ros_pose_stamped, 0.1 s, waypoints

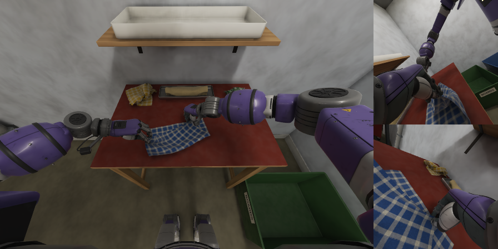R 509 -17 27, 4 4 -100, 77 63 6, 0, tips 16 42 122, 21 56 125, 4 56 124, -13 52 121. L 347 160 118, 8 -47 -88, -14 87 -48, 0, tips 14 -49 123, 26 -47 124, 4 -51 127, -13 -47 122. Base. Head 0 54. Camera 97 0 568, 58 0 -81, 0 -100 0
right_pose: {position: {x: 0.5090, y: -0.0167, z: 0.0268}, orientation: {x: 0.427, y: 0.904, z: 0.025, w: 0.012}}
right_gripper: {position: 0.0000}
right_thumb: {thumb_x: 0.0160, thumb_y: 0.0416, thumb_z: 0.1222}
right_index: {index_x: 0.0213, index_y: 0.0563, index_z: 0.1250}
right_middle: {middle_x: 0.0036, middle_y: 0.0562, middle_z: 0.1243}
right_ring: {ring_x: -0.0126, ring_y: 0.0521, ring_z: 0.1212}
left_pose: {position: {x: 0.3467, y: 0.1602, z: 0.1178}, orientation: {x: -0.078, y: 0.966, z: -0.247, w: 0.022}}
left_gripper: {position: 0.0000}
left_thumb: {thumb_x: 0.0138, thumb_y: -0.0494, thumb_z: 0.1233}
left_index: {index_x: 0.0257, index_y: -0.0466, index_z: 0.1245}
left_middle: {middle_x: 0.0037, middle_y: -0.0509, middle_z: 0.1271}
left_ring: {ring_x: -0.0127, ring_y: -0.0472, ring_z: 0.1220}
base: {forward: 0.0000, left: 0.0000, turn_left: 0.000}
head: {pan: -0.001, tilt: 0.949}

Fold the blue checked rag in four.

right_pose: {position: {x: 0.5033, y: -0.0197, z: 0.0444}, orientation: {x: 0.427, y: 0.904, z: 0.015, w: 0.008}}
right_thumb: {thumb_x: 0.0171, thumb_y: 0.0565, thumb_z: 0.1160}
right_index: {index_x: 0.0203, index_y: 0.0451, index_z: 0.1207}
right_middle: {middle_x: 0.0039, middle_y: 0.0519, middle_z: 0.1224}
right_ring: {ring_x: -0.0126, ring_y: 0.0520, ring_z: 0.1212}
left_pose: {position: {x: 0.3457, y: 0.1601, z: 0.1179}, orientation: {x: -0.073, y: 0.966, z: -0.247, w: 0.021}}
left_thumb: {thumb_x: 0.0173, thumb_y: -0.0680, thumb_z: 0.1149}
left_index: {index_x: 0.0197, index_y: -0.0359, index_z: 0.1199}
left_middle: {middle_x: 0.0048, middle_y: -0.0403, middle_z: 0.1214}
left_ring: {ring_x: -0.0127, ring_y: -0.0478, ring_z: 0.1220}
base: {forward: 0.0001, left: -0.0005, turn_left: 0.000}
head: {pan: -0.012, tilt: 0.931}
